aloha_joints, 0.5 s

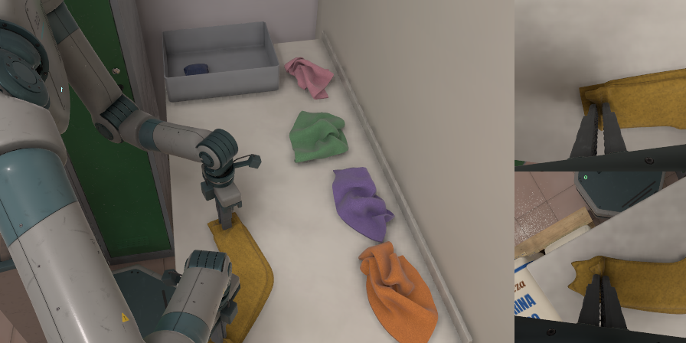R joints 33 71 -87 123 42 -60 111, 305 -387 23, 0 1 -100, 71 71 1, 3. L joints 14 -6 -51 95 7 -108 62, 397 -98 23, 0 0 -100, 15 -99 0, 9. Torso joints 937. Base. Camera 257 -855 1029, 20 65 -73, 95 -30 -1
[0.250, -0.111, -0.895, 1.651, 0.130, -1.886, 1.090, 0.07, 0.577, 1.235, -1.526, 2.151, 0.725, -1.055, 1.929, 0.03, 0.937, 0.000, 0.000, 0.000]

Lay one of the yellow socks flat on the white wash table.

[0.229, -0.077, -0.878, 1.693, 0.148, -1.861, 1.077, 0.25, 0.543, 1.271, -1.529, 2.153, 0.681, -0.986, 1.936, 0.31, 0.937, 0.000, 0.000, 0.000]
